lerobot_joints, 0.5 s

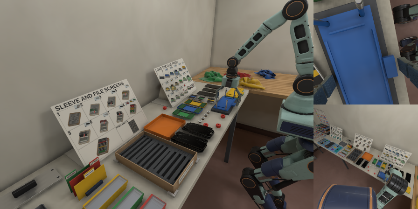R joints 6 16 3 128 -1 35 88, 400 -20 849, 1 0 -100, -100 -1 -1, 122. Torso joints 280. Base. Camera 159 1088 1360, 55 -71 -44, -80 -59 -5
{"j1.pos": 5.6, "j2.pos": 16.2, "j3.pos": 2.8, "j4.pos": 127.7, "j5.pos": -1.5, "j6.pos": 35.4, "j7.pos": 87.8, "grip.pos": 89, "t1.pos": 280.5, "forward.pos": 0.0, "left.pos": 0.0, "turn_left.pos": 0.0}

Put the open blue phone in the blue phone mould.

{"j1.pos": 5.8, "j2.pos": 13.5, "j3.pos": 4.1, "j4.pos": 125.2, "j5.pos": -1.5, "j6.pos": 40.7, "j7.pos": 83.0, "grip.pos": 89, "t1.pos": 280.5, "forward.pos": -0.1, "left.pos": 0.1, "turn_left.pos": 0.0}
